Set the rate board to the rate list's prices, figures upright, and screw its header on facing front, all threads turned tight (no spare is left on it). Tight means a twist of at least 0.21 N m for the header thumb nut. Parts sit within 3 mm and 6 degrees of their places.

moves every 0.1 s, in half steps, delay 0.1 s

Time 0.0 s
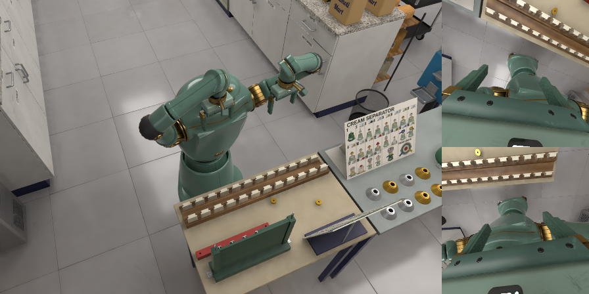C553 R494742462500600501415500448110e435723441 L563753494499600500415499447110e600733545

hold
R498496502 L498496502
R498488504e494486508 L498486504e494484508
R498476504e492472514 L498476504e490470514
R496464506498500498500e490462518 L496466506498500500500e488460516
R496458504e491456520 L496458504e483452518
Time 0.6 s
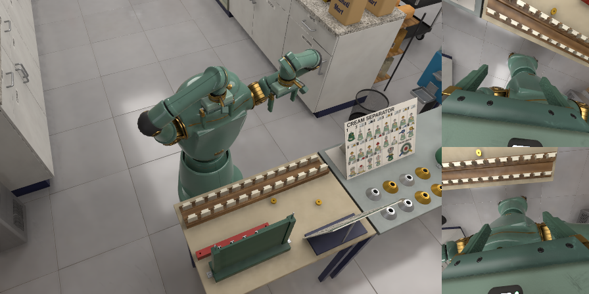C553 R494738462500600501415500448110e434720443 L562749494499600500415499447110e599730547

R498450502e493452526 L498450502e469436529
R500448502e495450528 L498448500e469436529
R498452504e495452522 L496450506498500498500e479444523
R500454502e495452520 L494448510496500498500e483448522
R500456500e494454518 L490444516496500498500e483450524
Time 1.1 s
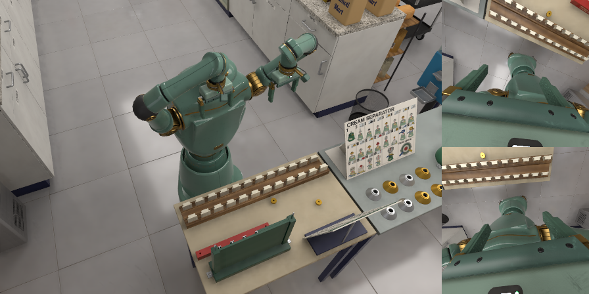C553 R493725463500600501415501448110e432706450 L561736495500600498415499447110e592714554

R498452500e496452518 L489440522496500496500e485450526
R498452500e496454518 L487440522496500496500e485450526
R500456500e496454516 L487442522496500496500e485450524
R500454500e498454518 L489440522496500496500e485452524
R500454500e496452518 L489440520496502496500e485450524
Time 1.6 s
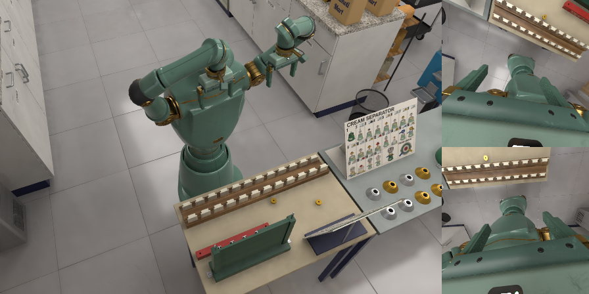C553 R493712463500600501415501448110e431693455 L558720501503600494416499446110e587700560

R500454502e494452518 L489440520496502498500e487452522
R500456500e496458510 L488446518498500498500e487452522
R498450502498502498500e494456510 L488442518498500496500e487452522
R492448510e490454516 L488442518496502496500e489454520
R488446516498500498500e488454516 L490444518496502498500e489454522
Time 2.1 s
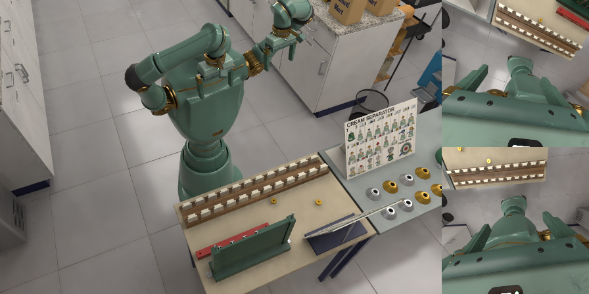C553 R493699463502600500414501449110e429680459 L555704506506599489416499446110e583686567

R490446518496498498500e488456514 L490448518498500498500e489454520
R492452514496500498500e494460506 L492452516498500498500e488452518
R492464510e494466498 L494464510e492458518
R494476506498500500500e494476502 L496476506e494472512
R498488504
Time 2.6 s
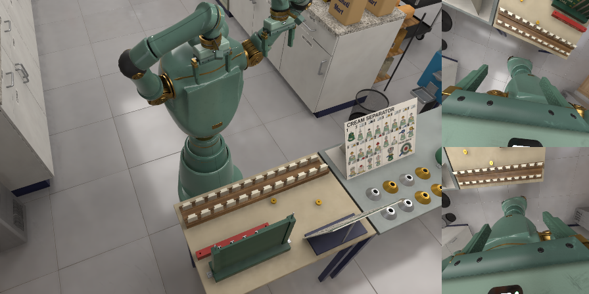C553 R491687467503600497414501449110e427668461 L553692510507599487415499447110e581673572

hold
hold
L498496502
hold
hold
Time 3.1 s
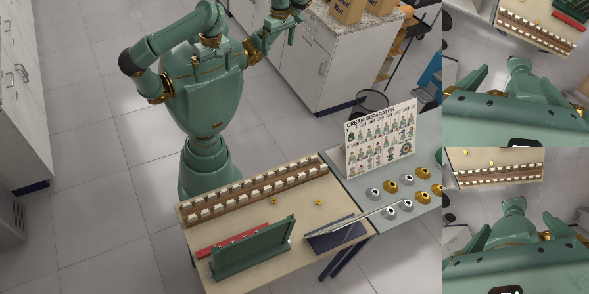C553 R491687467503600497414501449110e427667462 L553691510507599487415499447110e580672573

B500497500
B500490500
L496498498500500498500 B500481501
L492498496 B499474501
B499466501
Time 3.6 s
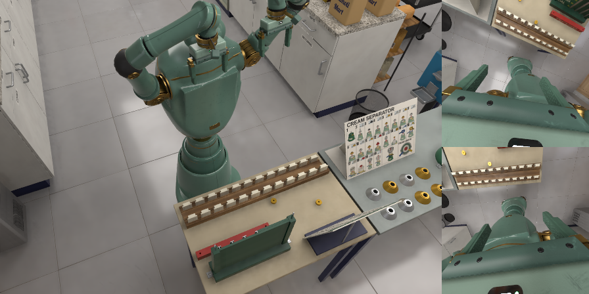C553 R487686464503600497414501448110e423667460 L548691507507599487415499447110e576672570

B499460502
B499455502
B499450502
B499448502
B499447502
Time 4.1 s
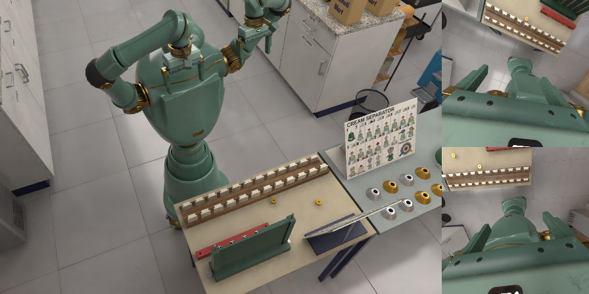C553 R466686452503600497415501448110e404667448 L527691495507599487416499446110e556672559

B499446502
B499448502
B499451502
B499455502
B499460502
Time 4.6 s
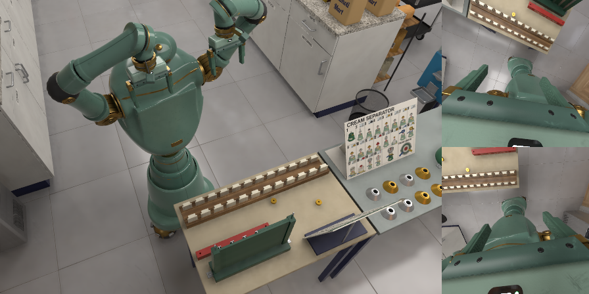C553 R442686437503600497415501447110e380667433 L503691481508599487416500446110e532672546

B500466502
B500475501
R504498502500500500500 B499482500
B500490500
hold
